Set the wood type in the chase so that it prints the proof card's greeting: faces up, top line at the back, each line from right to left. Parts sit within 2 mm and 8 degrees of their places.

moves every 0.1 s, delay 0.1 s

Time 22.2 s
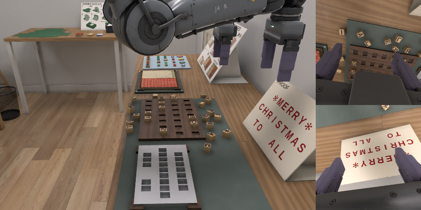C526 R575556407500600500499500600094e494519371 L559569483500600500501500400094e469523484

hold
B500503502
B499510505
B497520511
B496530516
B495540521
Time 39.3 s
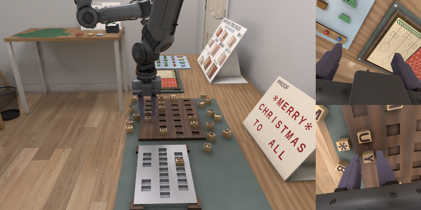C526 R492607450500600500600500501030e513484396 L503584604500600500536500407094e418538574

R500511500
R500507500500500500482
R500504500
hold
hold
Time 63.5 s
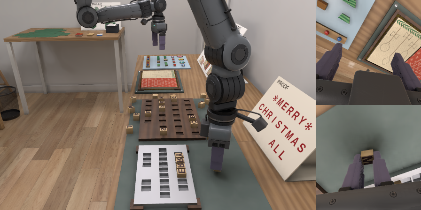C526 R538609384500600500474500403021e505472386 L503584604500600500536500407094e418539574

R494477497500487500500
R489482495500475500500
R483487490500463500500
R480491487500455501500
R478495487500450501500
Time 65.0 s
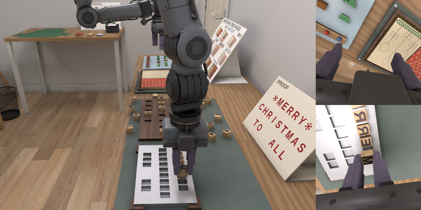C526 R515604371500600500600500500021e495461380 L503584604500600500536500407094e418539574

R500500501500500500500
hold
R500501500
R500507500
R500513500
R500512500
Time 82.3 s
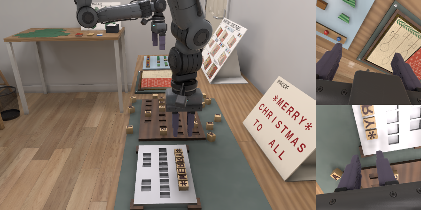C526 R519600410500600500400500499030e498464381 L503584604500600500536500407094e418539574

R523503557e524528519
R520510546
R512515532
R506516518
R503514507
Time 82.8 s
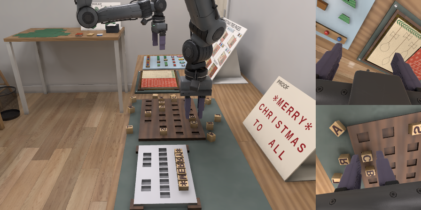C526 R530603437500600500400500499030e509478390 L503584604500600500536500407094e418539574

R501509501
hold
hold
hold
R500506500
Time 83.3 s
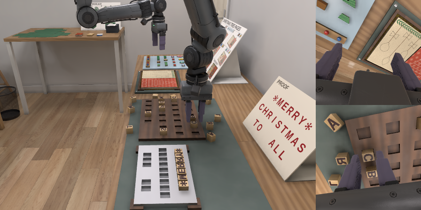C526 R531607439500600500400500499030e510481393 L503584604500600500536500407094e418539574

R500511500
R499510501
R500507500500499499482
hold
R500501500500500500500
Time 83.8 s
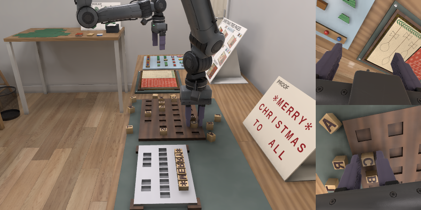C526 R531611439500600500400500498030e510484394 L503584604500600500536500407094e418539574

hold
hold
hold
R500498499
R500488499
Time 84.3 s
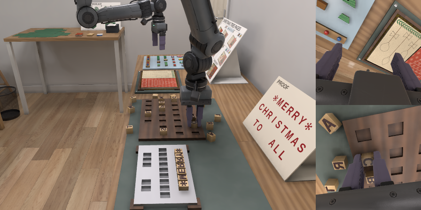C526 R531611439500600500400500499021e510484394 L503584604500600500536500407094e418539574

R500478499
R498477493
R495480483
R488484466
R483488452
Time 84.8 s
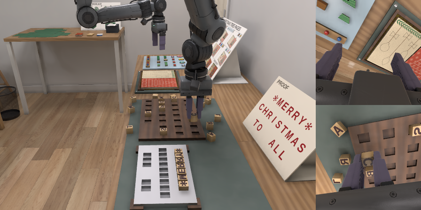C526 R529601434500600500400500499021e508476389 L503584604500600500536500407094e418539574

R481492443
R480494439
R479496437
R479498436
R479500437
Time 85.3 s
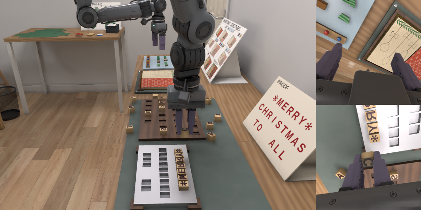C526 R518597401500600500400500499021e496460380 L503584604500600500536500407094e418539573

R479502438500501500500
R480505439
R481507442
R484508453
R488510465
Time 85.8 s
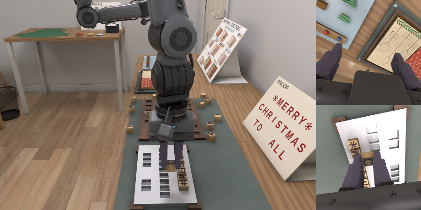C526 R506600368500600500400500499021e493455378 L503584604500600500536500407094e418539574

R493511480
R497510492
R499507497
hold
hold
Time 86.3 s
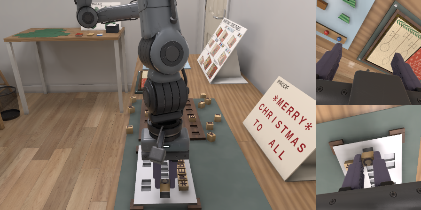C526 R504604360500600500400500499021e494461379 L503584604500600500536500407094e418539574

hold
R500507501
R500513501
R500513501
R501509500
R500508500
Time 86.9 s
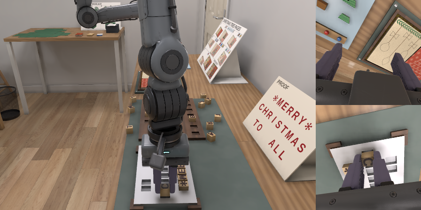C526 R504608361500600500400500499021e495465380 L503584604500600500536500407094e418539574

R500507500
hold
R500501500
hold
hold
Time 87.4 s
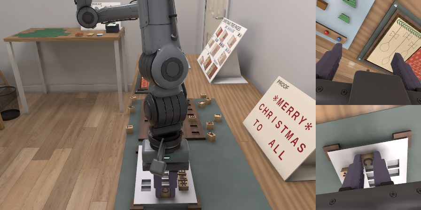C526 R504611361500600500400500499021e495468380 L503584604500600500536500407094e418539574

R500500500500500500510
R500500500500500500509
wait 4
R500499500
R499491500
R499483502
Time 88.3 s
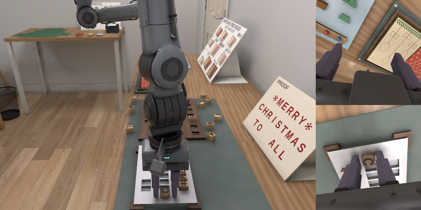C526 R504611361500600500400500499030e495468380 L503584604500600500536500407094e418539574

R496481511500499500500
R492483523
R486486538500499500500
R481489549500498500500
R479492555500498500500
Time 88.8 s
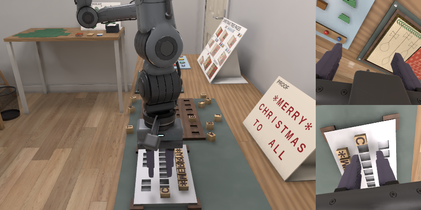C526 R500602370500600500400500498030e493457378 L503584604500600500536500407094e418539574

R479495557500498500500
R479497557501497500500
R478500557
R478502557500498500500
R478503557500498500500
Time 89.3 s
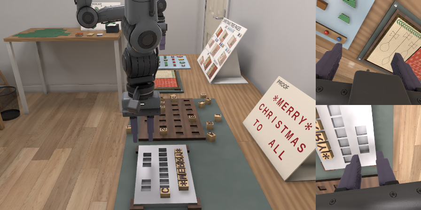C526 R489599401500600500400500494030e493457378 L503584604500600500536500407094e418539574

R479506556500498500500
R480509552500498500500e510535510
R484511543500498500500
R490513531500498500500
R492514516
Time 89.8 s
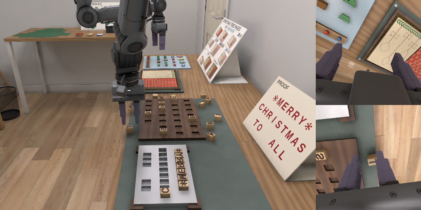C526 R479603430501600500401501490030e497473383 L503584604500600500536500407094e418538574

R497512507
R500507501
hold
R500500500
hold
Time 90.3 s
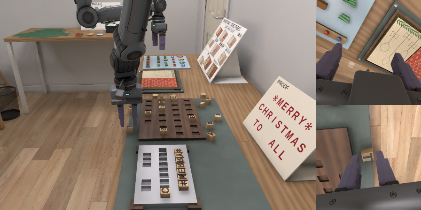C526 R477608435500600499401500489030e498480385 L503584604500600500536500407094e418538574

R500501500
R501506500
R501511500
R501510500
R500507500500500500482
hold
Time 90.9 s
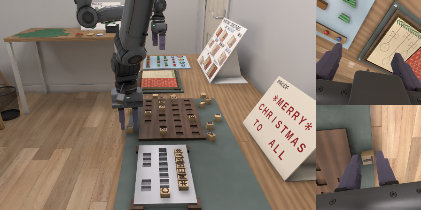C526 R477611435500600500401500489030e499483387 L503584604500600500536500407094e418538574

hold
hold
hold
hold
R500499500
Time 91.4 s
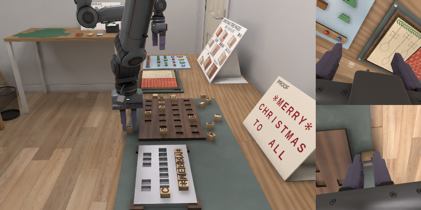C526 R477612435500600500401500489021e499484387 L503584604500600500536500407094e418538574

R500490500
R500480499
R501477496500496500500
R502479493501491500500
R504483485500481500500
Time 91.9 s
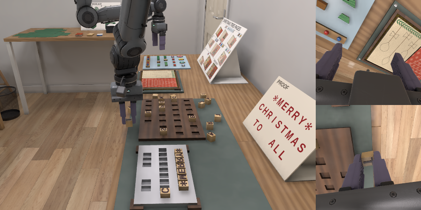C526 R477604434500600500401500485021e498478384 L503584604500600500536500407094e418538574

R506488476500470500500
R508491469500461500500
R509493465500455500500
R509495463500453500500
R509496462500453500500
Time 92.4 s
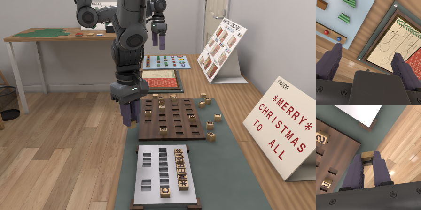C526 R481598419500600500432500426021e495464380 L503584604500600500536500407094e418538573

R509497463500453500500
R509498463500452500500
R508499463500452500500
R509500463500453500500
R509501463500453500500
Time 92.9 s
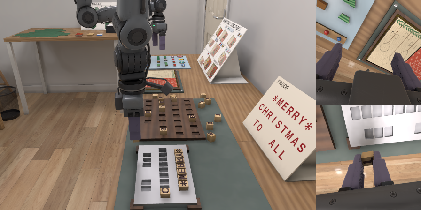C526 R485597398500600500516500401021e492454378 L503584604500600500536500407094e418538574

R509501463500453500500
R509502463500453500500
R509503463500453500500
R509505464500454500500
R508507467499457500500
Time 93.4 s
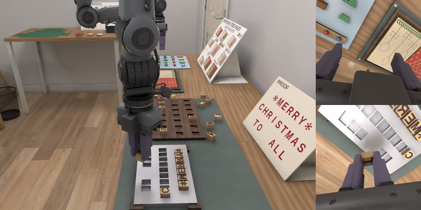C526 R490598377500600500587501451021e492453378 L503584604500600500536500407094e418538574

R506508474500465499500
R504509481500474500500
R502509488499485500500
R502509495500493500500
R501506498
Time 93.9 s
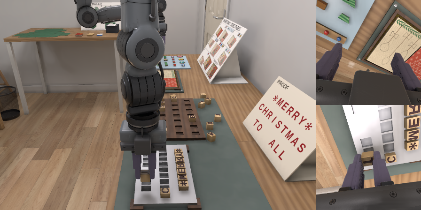C526 R493603366500600500600500499021e493458378 L503584604500600500536500407094e418538574

hold
hold
hold
R500507499
R500513499
R499513500500499500500
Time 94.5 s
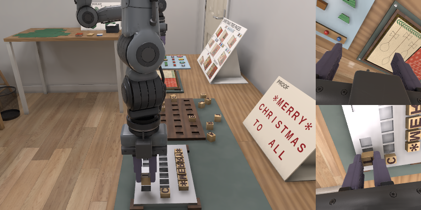C526 R493605366500600500600500500021e493461379 L503584604500600500536500407094e418538574

R499510500
R500508499
R500507500
hold
hold
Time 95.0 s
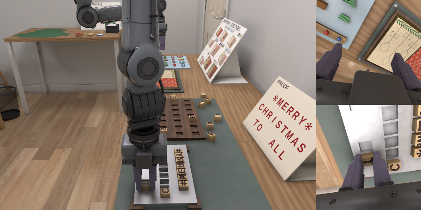C526 R493611366500600500600500501021e494466380 L503584604500600500536500407094e418538574

hold
hold
R500501500500500500510
R500501500500500500509
hold
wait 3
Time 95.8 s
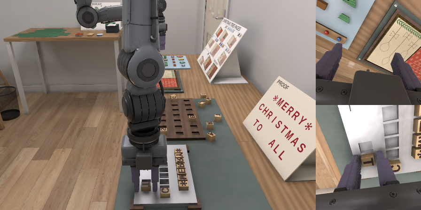C526 R493611366500600500600500501030e494467380 L503584604500600500536500407094e418538574

R500494501500501500500
R500485502
R501481509500507500500
R503483522500518500500
R504486539500530500500
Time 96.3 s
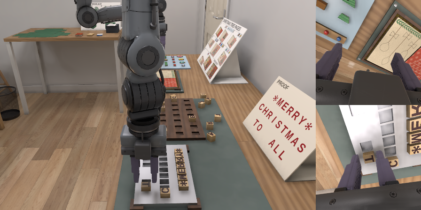C526 R493605369500600500600500492030e493461379 L503584604500600500536500407094e418538574

R505489553500540500500
R505491561500547500500
R506493564500550500500
R506495565500550500500
R506497565500550500500
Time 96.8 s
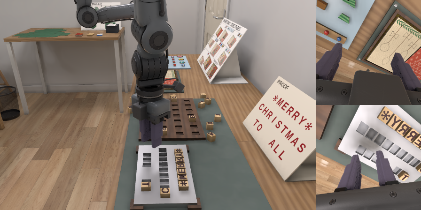C526 R496600399500600500562500422030e494456379 L503584604500600500536500407094e418538574

R506498565500550500500
R505498565501550500500
R506499564501550500500e515531512
R505501561500548501500e520535517
R507501560500547500500e520538521
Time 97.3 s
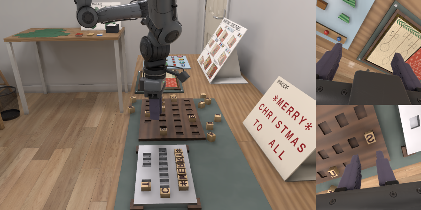C526 R500599435500600500473501404030e499469382 L503584604500600500536500407094e418538574

R505502560500547500500e511546523
R504504560500547501500e504554527
R504507560500548501500e504556534
R506508558500546500500
R505509549499538500500
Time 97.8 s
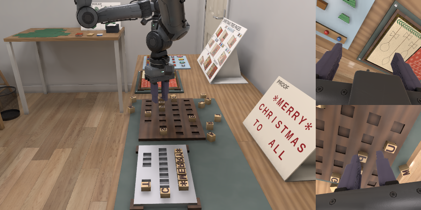C526 R503601468500600501408500461030e505495396 L503584604500600500536500407094e418539574

R503511536499529500500
R501512521500518500500
R500512508500508500500
R501507501
hold
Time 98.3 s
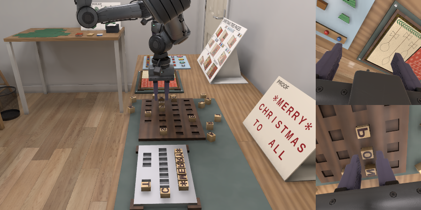C526 R504607482500600500400500498030e506510410 L503584604500600500536500407094e418539574

R500500500
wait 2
R500501500
R500506500
R500510500
R500510500
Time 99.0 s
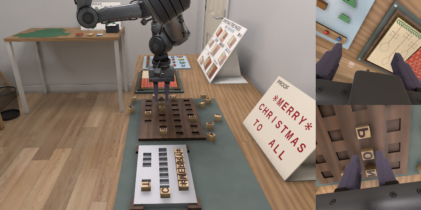C526 R504608482500600500400500498030e505510410 L503584604500600500536500407094e418539574

R500507500500500500482
R500504500
hold
hold
hold
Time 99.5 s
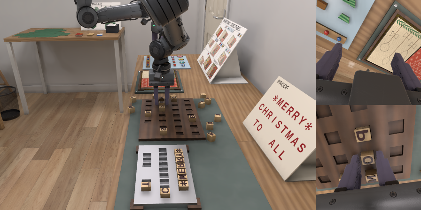C526 R505611482500600500400500498025e505511411 L503584604500600500536500407094e418539574

hold
R500498500
R500488500
R500479498
R500478492
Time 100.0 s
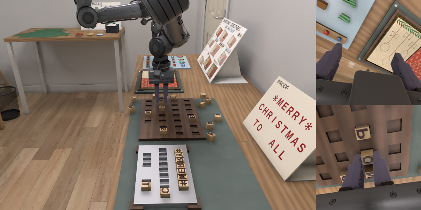C526 R504608482500600500400500498021e505511411 L503584604500600500536500407094e418539574

R499481482
R497485466
R495489451
R494492441
R493493437
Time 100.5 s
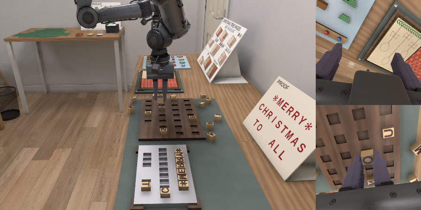C526 R503599464500600499400500498021e503498398 L503584604500600500536500407094e418539573

R494495435501501500500
R494497435
R494498435
R494499436
R494500436
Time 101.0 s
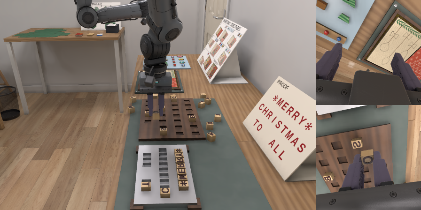C526 R499597429500600500400500498021e497469381 L503584604500600500536500407094e418539573

R494501436
R494502435
R494503436
R493505437
R494506440499501500500
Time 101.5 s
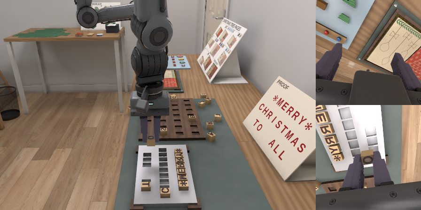C526 R495598393500600500400500498021e495454379 L503584604500600500536500407094e418539574

R495508451
R496509465
R497510480
R499510490
R500506497
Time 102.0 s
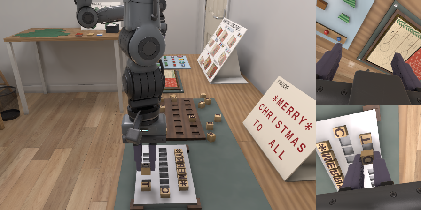C526 R493603373500600500400500499021e494457379 L503584604500600500536500407094e418539574

hold
R500500500
hold
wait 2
R500507500
R500514501
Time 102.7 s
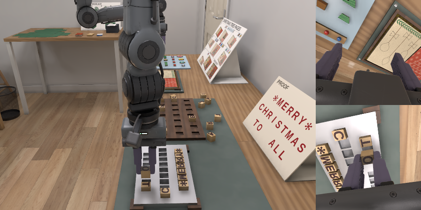C526 R493604372500600500400500499021e494459379 L503584604500600500536500407094e418539574

R500514501
R501509500
R501507500
R500507500
hold
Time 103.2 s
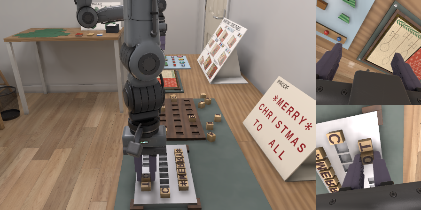C526 R493610372500600500400500499021e493465379 L503584604500600500536500407094e418539574

R500501500
hold
hold
R500500500500500500510
R500500500500500500509
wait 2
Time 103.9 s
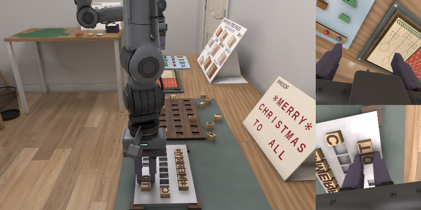C526 R493611373500600500400500499021e493466379 L503584604500600500536500407094e418539574

R501498500
R501490500
R502482502500501500500
R509480509500506500500
R519482519501512500500
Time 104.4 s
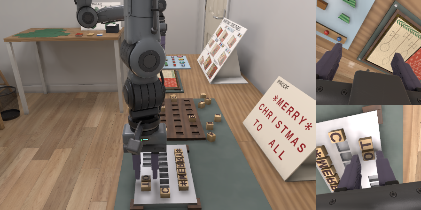C526 R493607373500600499400500500030e494461379 L503584604500600500536500407094e418539574

R531486531501519500500
R539489539500524500500
R543493545500527500500
R544496546500528501500
R544499546500528501500
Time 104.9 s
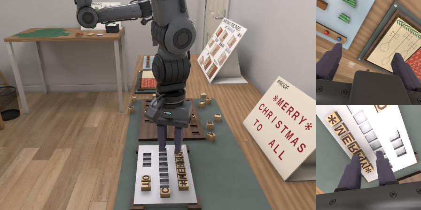C526 R511600390501600500407501537030e496456379 L503584604500600500536500407094e418539574

R544501545500528500500
R543505544500527500500
R542508542500526500500e514536514
R535511535500521500500
R526513526500516500500
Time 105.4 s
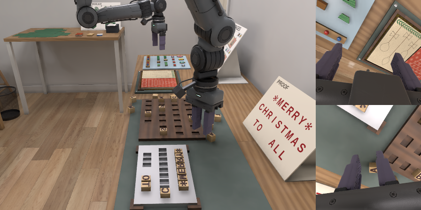C526 R535601414500600500438500578030e500472384 L503584604500600500536500407094e418539574

R512515514500509500500
R505514505500503500500
R501508501500501500500
hold
hold
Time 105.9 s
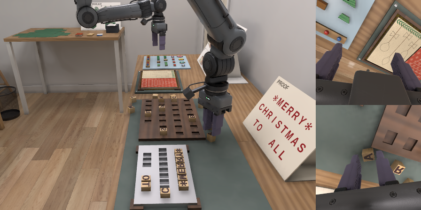C526 R542608422500600500451500587030e504483389 L503584604500600500536500407094e418539574

hold
R500506499
R501512500
R500511500
R500507500500500500482
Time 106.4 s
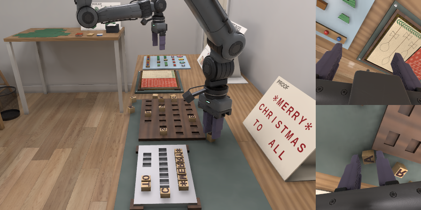C526 R542611422500600500451500587030e504484390 L503584604500600500536500407094e418539574

R500503499
hold
hold
hold
hold
